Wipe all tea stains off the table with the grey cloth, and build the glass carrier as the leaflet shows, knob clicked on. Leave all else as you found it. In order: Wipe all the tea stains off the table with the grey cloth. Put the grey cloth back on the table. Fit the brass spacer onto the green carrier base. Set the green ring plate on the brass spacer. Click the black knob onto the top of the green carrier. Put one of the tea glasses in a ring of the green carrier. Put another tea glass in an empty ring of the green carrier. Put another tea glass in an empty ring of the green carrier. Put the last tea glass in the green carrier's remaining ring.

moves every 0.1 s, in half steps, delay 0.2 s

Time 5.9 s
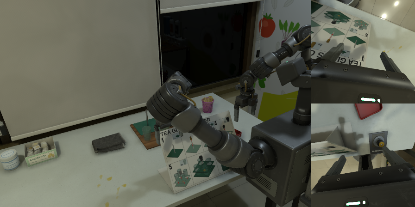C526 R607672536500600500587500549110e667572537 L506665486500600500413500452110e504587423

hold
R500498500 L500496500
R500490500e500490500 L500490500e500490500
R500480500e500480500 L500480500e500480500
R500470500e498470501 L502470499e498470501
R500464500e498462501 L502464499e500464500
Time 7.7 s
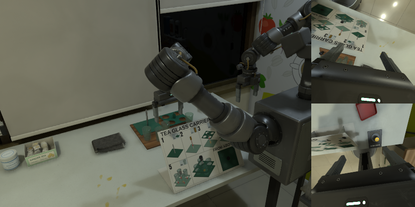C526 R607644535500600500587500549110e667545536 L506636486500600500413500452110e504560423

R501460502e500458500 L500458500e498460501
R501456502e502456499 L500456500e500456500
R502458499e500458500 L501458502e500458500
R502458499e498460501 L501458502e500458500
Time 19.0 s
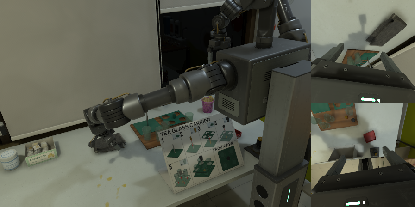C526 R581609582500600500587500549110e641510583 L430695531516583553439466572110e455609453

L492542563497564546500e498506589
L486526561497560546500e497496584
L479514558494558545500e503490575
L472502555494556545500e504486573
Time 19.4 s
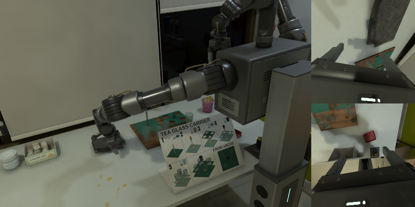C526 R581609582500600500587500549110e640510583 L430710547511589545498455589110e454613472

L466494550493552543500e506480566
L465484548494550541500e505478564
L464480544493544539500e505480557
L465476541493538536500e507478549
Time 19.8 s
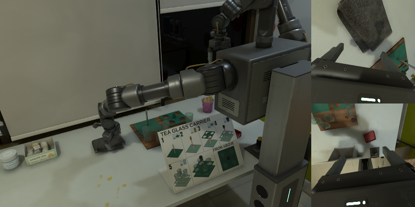C526 R581610582500600500587500549110e641510583 L426711557500592540542464583110e455610488

L466472535494534531500e507478542
L468472531494528526500e508482536
L474476525496522522500e505484528
L482480520497518517500
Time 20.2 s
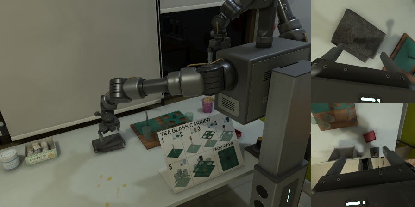C526 R581609582500600500587500549110e640509583 L418707566487592537574484566110e456605499

L486484515496512512500
L492492506497506507500
L497496502
hold
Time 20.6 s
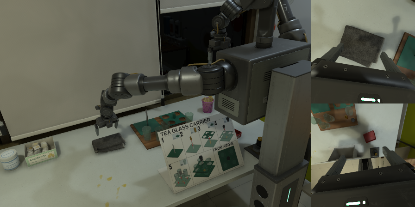C526 R581610582500600500587500549110e641510583 L412702572479591536585499553110e457603504

hold
L503504501
L501526502
L501550504e515550511
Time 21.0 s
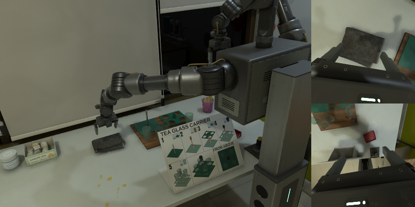C526 R581609582500600500587500549110e641510583 L412701572478591536586500552110e457602504

L501570504e522568521
L499574503e528566527
L499566503501500502500
L499550503
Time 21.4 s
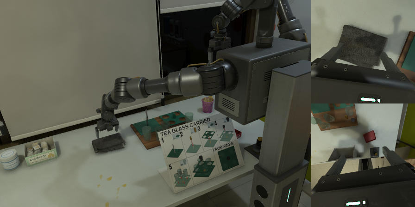C526 R581609582500600500587500549110e641510583 L412710573478591536585500552110e460611507

L501528502
hold
hold
hold
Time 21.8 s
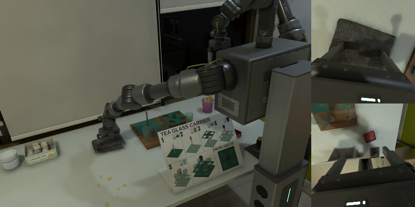C526 R581610582500600500587500549110e641510583 L412721573478591536586500552110e465622512

L500500500
hold
L500504500
L500508500
L500510500
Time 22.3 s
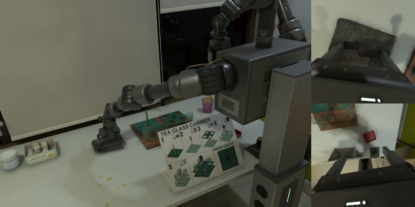C526 R581610582500600500587500549110e641510583 L412722573478591536585500552110e465622512

L500510500
L500510500
L500512500
L500512500
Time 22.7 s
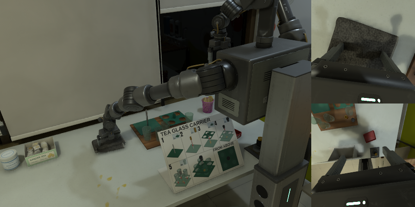C526 R581609582500600500587500549110e641510583 L412723573478590536585500552110e467624513

L500514500
L498502501
L500500500
hold
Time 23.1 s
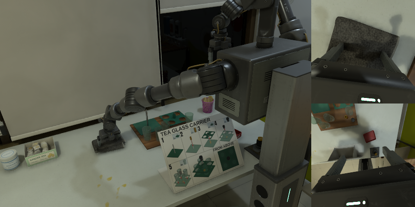C526 R581609581500600500587500549110e641510583 L412724573477590537585500552110e468626514

hold
hold
hold
L500504500500500500490
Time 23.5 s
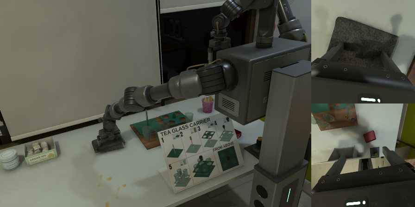C526 R581610582500600500587500549110e641510583 L412724573478590536585500552110e467625513

L500506500500500500490
L500506500500500500490
L500506500500500500490
L500504500499500498490
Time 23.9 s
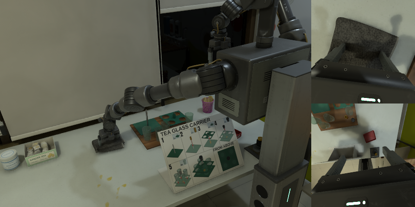C526 R581609582500600500587500549110e641510583 L412724573478590536585500552100e467625513

L502504499499500498490
L502506499500500500490
L500506500500500500490
L499504498500500500490
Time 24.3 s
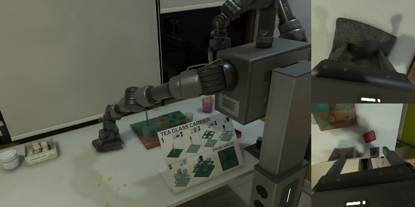C526 R581609582500600500587500549110e641510583 L412724573478590536585500552083e468625514

L501504497500500500490
L502506499499500498490
hold
L502504499500500500497
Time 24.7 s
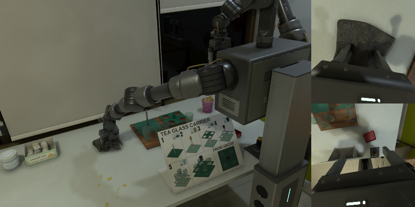C526 R581609582500600500587500549110e641510583 L412724573478590537585500552070e467625513

hold
L499506498500500500490
L499506498499500498490
L502504499499500498490
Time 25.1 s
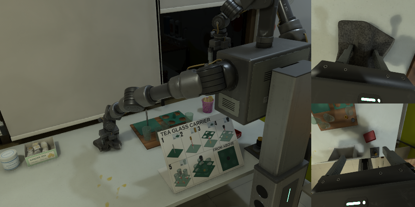C526 R581609582500600500587500549110e641510583 L412724573478590537585500552052e467625513

L502506499498500501490
L500506500498500501490
L500506500499500498490
L501506497499500498490
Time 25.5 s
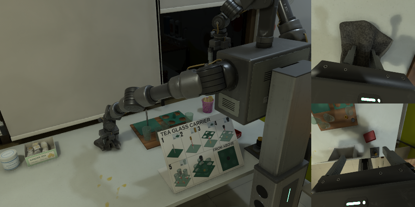C526 R581609582500600500587500549110e641510583 L412724573477590537585500552034e467625513

L501506497500500500490
L501506497500500500490
L501506497500500500490
L502506499499500498490
